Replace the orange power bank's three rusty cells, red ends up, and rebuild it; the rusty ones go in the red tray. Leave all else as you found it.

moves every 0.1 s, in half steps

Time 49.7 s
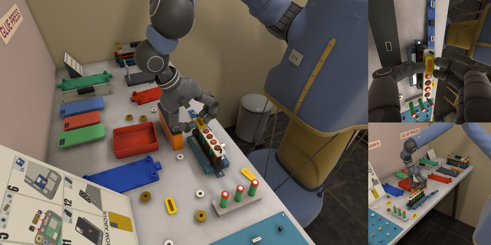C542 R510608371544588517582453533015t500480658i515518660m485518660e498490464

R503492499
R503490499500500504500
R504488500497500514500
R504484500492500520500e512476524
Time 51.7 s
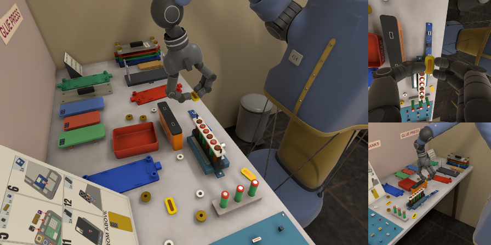C542 R506595392523597508590475536015t500480658i515518660m485518660e504477490

R482496605497498514500e511486606
R481502607496498516500e512492610
R480518604496500516500e509502607
R482536598496500516500e504514598
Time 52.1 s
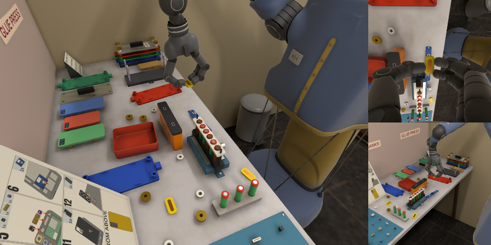C542 R501598414512599505592487537015t500480658i515518660m485518660e507475513

R486560583496500516500e493528581
R490578563496500516500e481536559
R494592543497500514500e470542533
R498600525497500512500e461548512
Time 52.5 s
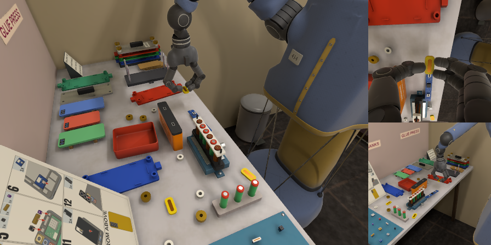C542 R498615426503600501593497538015t500480658i515518660m485518660e504482526

R501594513499500508500e452562502
R502574505e447574504
R502554501499500502500e455562504
R503534499e475536498
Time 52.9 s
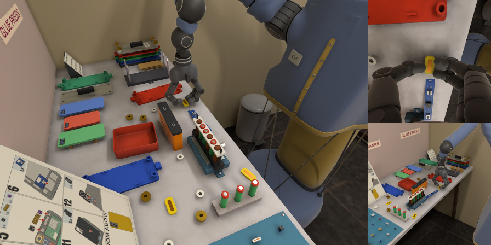C542 R497630427500600500593500538015t500480658i515518660m485518660e494494526

R503516497
hold
R503502499
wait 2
R503500499t500502499i500498500m500498500
R503498499t500500501i500499500m500499500
Rt500498500i500502500m500502500
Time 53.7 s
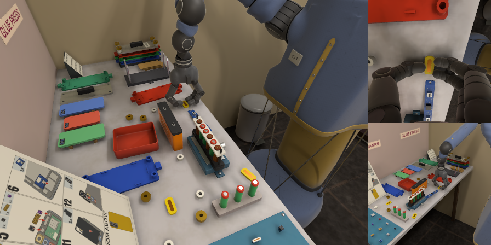C542 R498631427500600500593500538015t500480658i515518659m485518659e493496525

Rt500497500i500503500m500503500
Rt500496500i500505500m500505500
Rt500497500
hold
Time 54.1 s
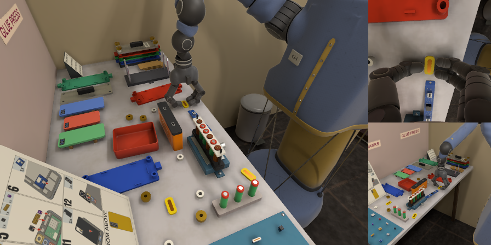C542 R498631427500600500593500538024t500476658i515523659m485523659e493496525

Ri500501501m500501501
Ri500501501m500501501
hold
R503494499t500498500i500502500m500502500
R503484499
R503468499i500502500m500502500
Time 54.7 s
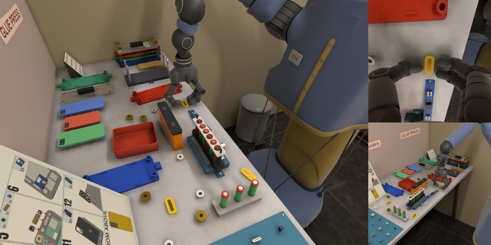C542 R498629427500600500593500538028t500474658i515525660m485525660e494495525

R503442499
R504420495e532462522
R506400485e540450512
R509390471e541446499
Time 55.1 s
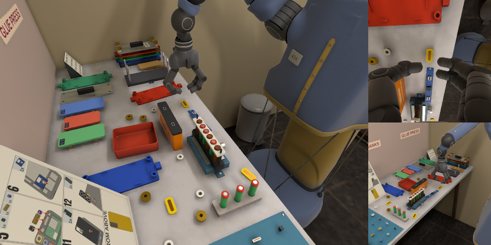C542 R498612425500600500593500538029t500473658i515525660m485525660e500487528

R516396450e534450475
R520414428e525454450
R526438407e512464423
R530462393e501476406
